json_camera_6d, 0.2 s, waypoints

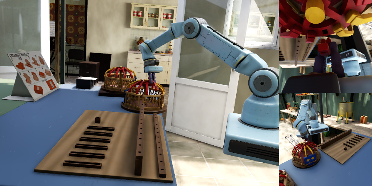R 71 -66 1383, 14 98 -12, 83 -5 56, 9. Base. Camera 393, 7 -97 -21
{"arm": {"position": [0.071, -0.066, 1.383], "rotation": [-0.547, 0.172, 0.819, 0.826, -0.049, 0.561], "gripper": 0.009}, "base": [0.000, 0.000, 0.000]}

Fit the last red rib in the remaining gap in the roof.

{"arm": {"position": [0.072, -0.062, 1.381], "rotation": [-0.542, 0.164, 0.824, 0.831, -0.044, 0.555], "gripper": 0.000}, "base": [0.000, 0.000, 0.000]}
